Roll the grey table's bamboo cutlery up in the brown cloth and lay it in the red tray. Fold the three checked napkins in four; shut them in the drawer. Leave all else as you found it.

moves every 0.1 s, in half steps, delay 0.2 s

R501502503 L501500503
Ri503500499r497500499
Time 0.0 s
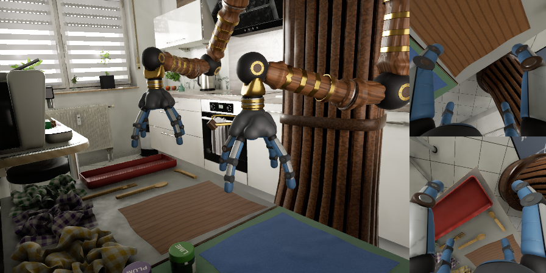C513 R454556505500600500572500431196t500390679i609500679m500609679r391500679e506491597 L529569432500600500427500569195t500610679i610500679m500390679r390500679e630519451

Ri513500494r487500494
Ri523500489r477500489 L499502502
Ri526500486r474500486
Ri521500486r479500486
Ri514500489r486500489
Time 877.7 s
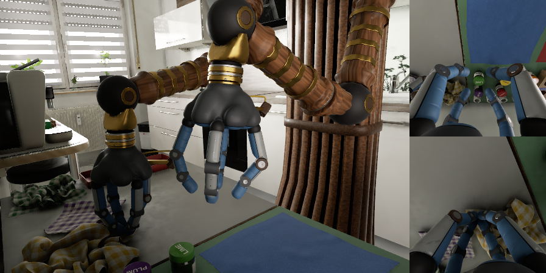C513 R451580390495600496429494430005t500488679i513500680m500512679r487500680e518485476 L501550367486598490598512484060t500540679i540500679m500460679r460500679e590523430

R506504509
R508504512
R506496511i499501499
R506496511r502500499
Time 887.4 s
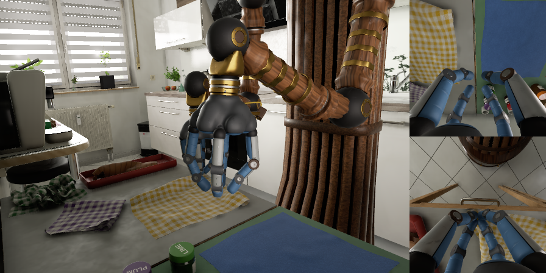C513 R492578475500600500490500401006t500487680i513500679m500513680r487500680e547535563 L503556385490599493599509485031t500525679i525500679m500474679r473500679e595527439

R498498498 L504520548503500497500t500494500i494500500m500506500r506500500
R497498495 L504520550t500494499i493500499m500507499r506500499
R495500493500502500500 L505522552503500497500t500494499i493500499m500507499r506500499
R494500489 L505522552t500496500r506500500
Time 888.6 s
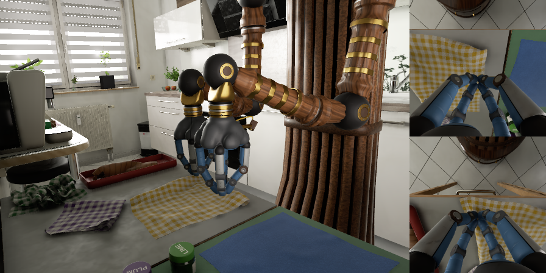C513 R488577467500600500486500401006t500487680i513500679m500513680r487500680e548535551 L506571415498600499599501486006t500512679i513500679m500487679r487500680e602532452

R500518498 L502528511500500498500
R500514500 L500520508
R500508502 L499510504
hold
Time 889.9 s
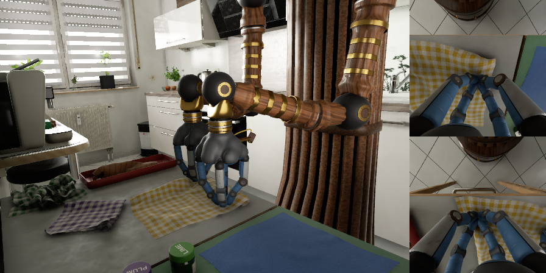C513 R487581466500600500485500401006t500487680i512500679m500513679r487500679e548534550 L507581419500600500599500486006t500512679i513500679m500487679r487500679e604532454

Rm500499499r501500499 L500508502
R501504504m501498499 L501510504
R505504505i499500499 L509508508m500501500
R509504508 L516508512m500501500r501500500
R510504510 L519508514
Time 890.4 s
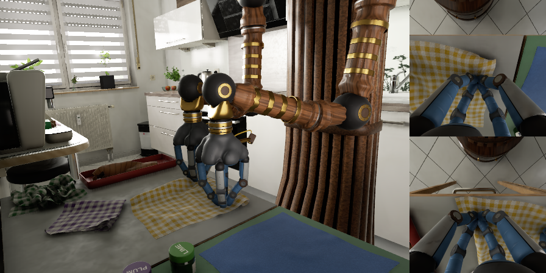C513 R487581466499600500485500401006t500488679i512500679m500513679r487500679e548534550 L507581419500600500599500486004t500512679i512500679m500488679r488500679e604532454

R510504512t500501499 L521508517
R510504512r501500500 L519506516
R512506511 L519508514m501502499r502501499
R512506511t500501500 L521508515t500499499
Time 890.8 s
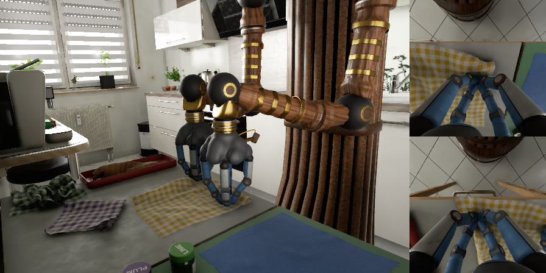C513 R489581467499600500485500401005t500488679i512500679m500512679r487500679e548535554 L510581421499600500599501486005t500512679i512500679m500487679r488500679e608534457

R510506510 L521506515
R510506512 L519506514i499501499m500502499
R510506512r501499500 L519506514
R510506512 L519506514m500502499
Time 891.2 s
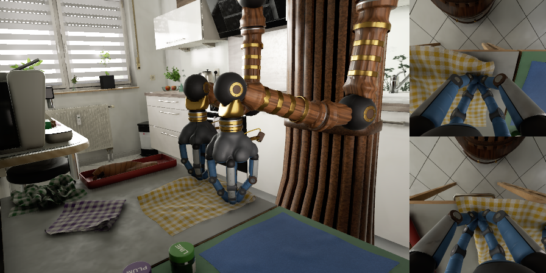C513 R492581469499600500485499401005t500488679i512500679m500512679r488501679e548535557 L514581424499600500599501486005t500512679i512500679m500488679r488500679e612534460

R512506511 L519506516t500499500
R512506511t500500499i499500500m500498499 L519506516i498500500m500503499r502501499
R510506510r501499499 L519504514
R507506508m500497499
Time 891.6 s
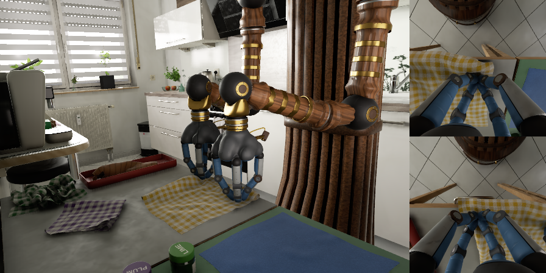C513 R493581470499600500485500401005t500488679i513500679m500512679r488501679e548535559 L518581426499600500599501486004t500512679i512500679m500488679r488500679e614535462

Rt500501500r501499499 L505506505r501500499
R501506504
Lr501500500
Rr502500499
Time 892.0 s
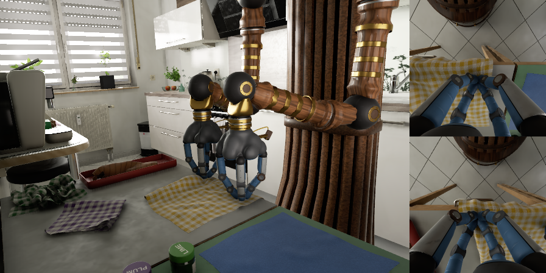C513 R495581471499600500485499401005t500487679i512500679m500512679r487500679e547535561 L520581427500600500599500486004t500512679i511500679m500488679r487500679e616535463

Li499500499m501503499
Rt500501499
Rr503500499 Lt500499499
Lr501500499
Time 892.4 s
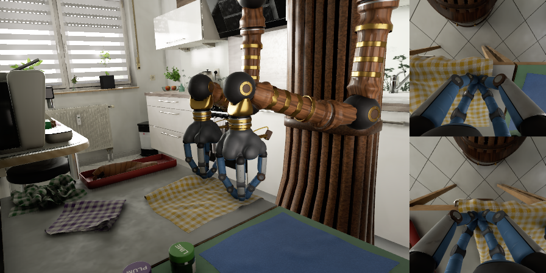C513 R495581471499600500485500401005t500487679i512500679m500512679r487500679e547535561 L520581427500600500599500486004t500512679i512500679m500488679r488500679e616535463

Rt500501500
hold
hold
Lt500498499m501501498
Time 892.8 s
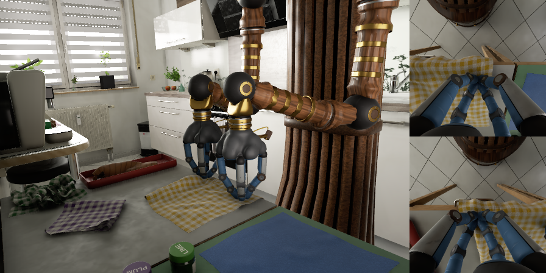C513 R495581471499600500485500401005t500487679i512500679m500512679r488500679e547535561 L520581427500600500599500486004t500512679i512500679m500489679r488500679e616535463

hold
Rt500501499 Lr502500499
Lm500501500
R501506504 L502502502
R501500504i499500500 L503498503m500501501
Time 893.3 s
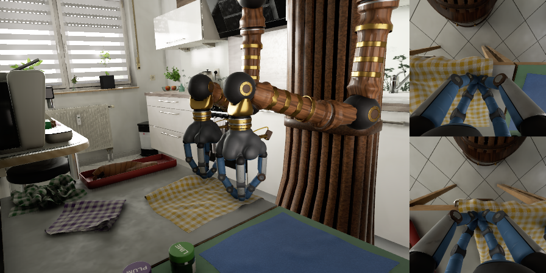C513 R495581471499600500485500401005t500487679i512500679m500512679r488500679e547535561 L520581427500600500599500486004t500512679i512500679m500488679r488500679e616535463

R501494506498500502500t500501500 L503492503498500502500t500499500m500501500r502500500
R503486507497500503500m500499499r501500499 L503484503497500505500i499500500r501500500
R503480507497500505500t500497499i503500499m500504499r497500499 L505478505495500505500t500504500i504500500m500497499r497500500
R503480507494500507500t500492499i509500499m500509499r491500499 L505478505494500507500t500510500i509500500m500491499r491500499
R503482507492500509500t500488499i514500499m500514500r486500500 L507482506494502509500t500512500i514500500m500486500r486500500
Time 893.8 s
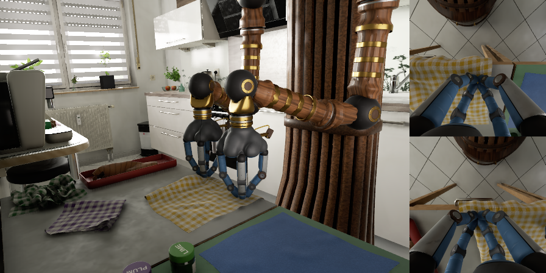C513 R495579472498600499485498401006t500487680i513500680m500512679r488500679e547535562 L520579428498600499599502486005t500512679i513500679m500487680r487500679e618535464

R502484509492500510500t500484501i518500501m500518501r482500501 L511484506492500510500t500516500i517500500m500483500r482500500
R504486511492500510500t500482501i519500501m500519501r481500501 L510486508492500510500t500517500i519500500m500482500r481500500
R505488513492500510500t500482500i519500500m500519500r481500500 L512488509492500510500t500518500i519500500m500481500r481500500
R503488513492500510500t500482499i519500500m500519500r481500500 L514488509490500510500t500518500i519500501m500481501r481500501
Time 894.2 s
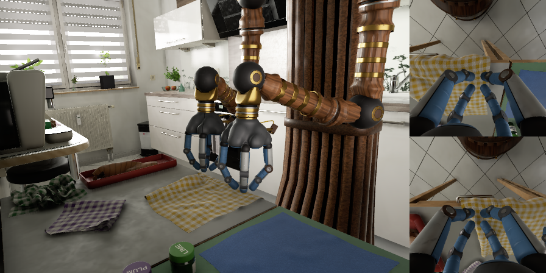C513 R495575472492599494486492401031t500474679i525500678m500525678r475500678e547535568 L522574428491599494599508485031t500526679i525500679m500475679r475500679e622535468

R503490515492500510500t500483499i519500500m500519500r481500500 L516490512492500510500t500518500i519500501m500481501r481500501
R505492515491500512500t500483500i518500500m500518500r481500500 L516492510491500512500t500518500i519500500m500481500r482500500
R505496513491500512500t500487500i514500500m500514500r486500500 L516494510491500512500t500513500i514500500m500486500r486500500
R507498514492500510500 L516496512492500510500
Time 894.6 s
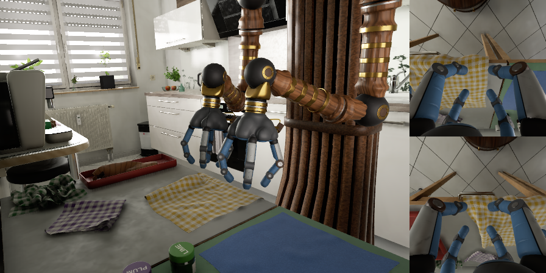C513 R496571475482598487487484402083t500448678i551500679m500551679r449500679e546534580 L525571429482598487597516484083t500552679i551500679m500449679r449500679e632535476

R507498514492500510500t500497500 L514500511492500510500
R505500513492500510500 L514500511489500512500
R507500514492500510500 L516500512489500512500
R507502514491500512500 L516500512492500510500
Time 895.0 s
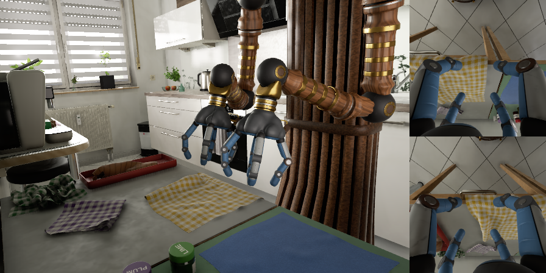C513 R497570477474595481488477403104t500438678i561500679m500561679r439500679e545532590 L528570431474595481596523483104t500562679i561500679m500439679r438500679e642533482

R507502514491500512500e490490529 L518502512492500510500
R507502514492500510500e488490526 L518502512492500510500
R508502512492498509500 L516502512492500510500
R508502510492498507500 L512502511494500509500
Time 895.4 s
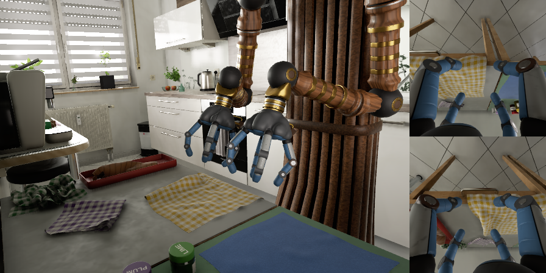C513 R498570479466591476490471405104t500438679i562500679m500562679r438500679e543529598 L531570432467591475594529481104t500562679i562500679m500438679r438500679e650531487

R504502509494500507500 L510500508494500507500
R503502507 L507500506
R501502504498500502500 L503502503498500502500
hold
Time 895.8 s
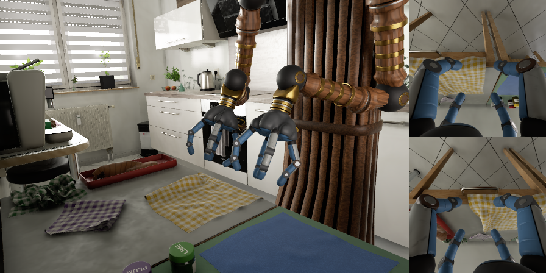C513 R499570481461587471493466406104t500438679i562500679m500562679r438500679e542526605 L534569434461587471592535479104t500562679i562500679m500438679r438500679e658527492

hold
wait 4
R499502504
hold
hold
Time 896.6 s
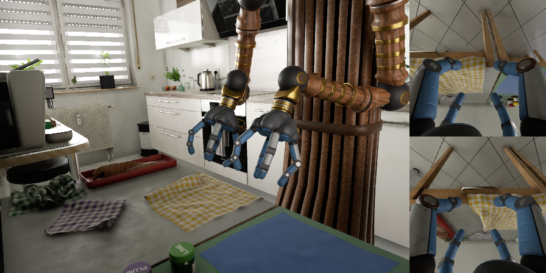C513 R499570481460587470493465407104t500438679i562500679m500562679r438500679e542526606 L534569434460587470591535479104t500562679i562500679m500438679r438500679e659527493

R505504505498500502500 L503502507498500502500m500499500
R509506508497500505500 L508504510497500505500t500506500i506500500m500493500r494500500
R510508512494500509500 L512506511494498509500t500508500i508500500m500492500r492500500
R513510517491500512500 L516508514491498512500
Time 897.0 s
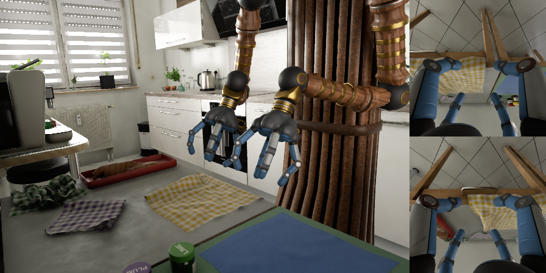C513 R499570481460586470493464407104t500438679i562500679m500562679r438500679e542526607 L534570435459586470591536479104t500562679i562500679m500438679r438500679e659527493

R514512519489500514500 L517514516491500514500
R517516518489500514500 L517516516489500514500
R513518515488500516500 L516518514488500516500
R510520512488500516500 L512520511488500516500
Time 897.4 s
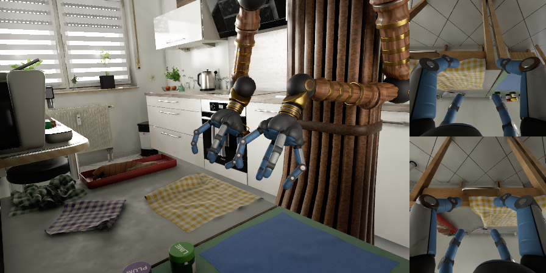C513 R502572485452580464497458410104t500438679i562500679m500562679r438500679e542522614 L537572437452580464588543477119t500570679i569500679m500431679r431500679e669522498

R506522509491500512500 L509522508489500514500
R505522507492500510500e496500499 L505526505492500510500
R503528503492500507500 L503532505494500509500
R502532502495500505500 L501536504494500507500
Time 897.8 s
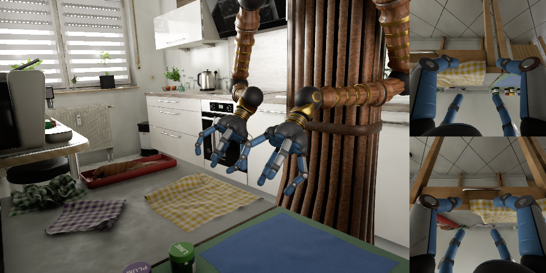C513 R504576486443571459501451413104t500438679i562500679m500562679r438500679e542519620 L539576438444571458583550473119t500570679i569500679m500431679r430500679e677516503

R500534502497500505500 L502540502495500505500
R500534502497500505500 L500540502497500505500
R500530502497500505500 L500534502497500503500
R500524502497498503500 L498528502497500503500
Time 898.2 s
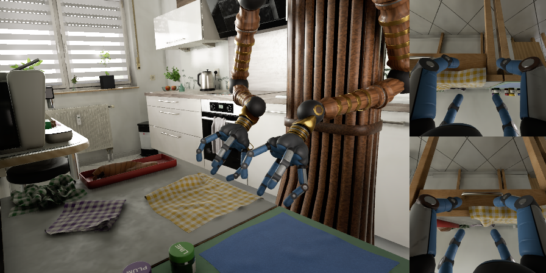C513 R504582486440567456504448415104t500438679i562500679m500562679r438500679e543518621 L539584438440567456580553472119t500570679i569500679m500431679r430500679e678515505

R494516499498498502500 L494518499497500503500
R487508493498500502500 L489508494
R481504486 L480504488
R473504482e490516469 L473504482
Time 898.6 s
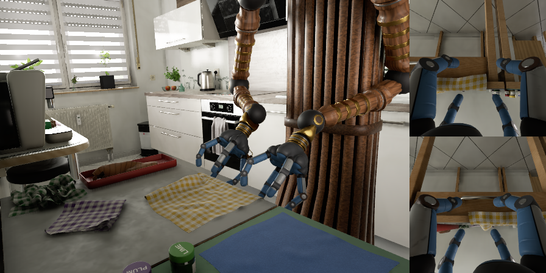C513 R502587485439565455506446416104t500438679i562500679m500562679r438500679e543519621 L538589437439564454579554471119t500570679i569500679m500431679r430500679e676515507

R475502484 L471502482
R480502488 L475500484
R484502490 L477500485
R485500493 L477502485
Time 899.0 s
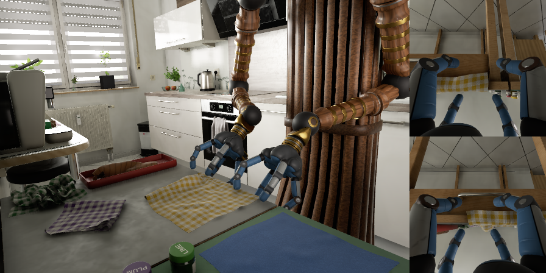C513 R497587481439564454506446416104t500438679i562500679m500562679r438500679e542521617 L532589433439564455579554471119t500570679i569500679m500431679r430500679e672519503

R487500493 L479500485
R491502494 L482500488
R495502497 L486500491
R496500499 L491502496
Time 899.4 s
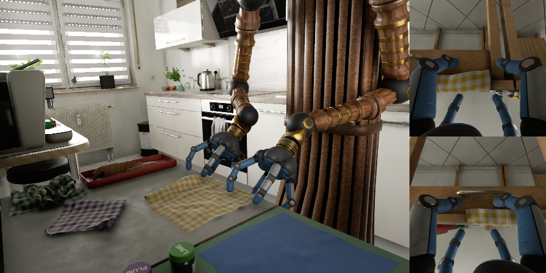C513 R494587479439564454506446416104t500438679i562500679m500562679r438500679e542522615 L527589429439565455579554471119t500570679i569500679m500431679r430500679e667522499

R498500502 L496502499
hold
hold
hold
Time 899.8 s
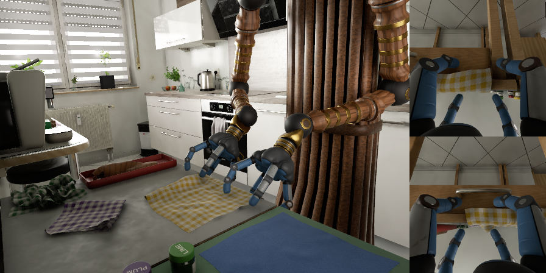C513 R493587478439564454506446416104t500438679i562500679m500562679r438500679e542522614 L525589428439565455579554471119t500570679i569500679m500431679r430500679e665524497

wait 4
L502500500t500499500i498500500m500502500r502500500
L502498500t500495499i492500499m500508499r508500499
L500496502t500495500i495500500m500505500r505500500
L499494504t500498500i498500500m500502500r502500500
L499494504t500494499i492500499m500508499r508500499
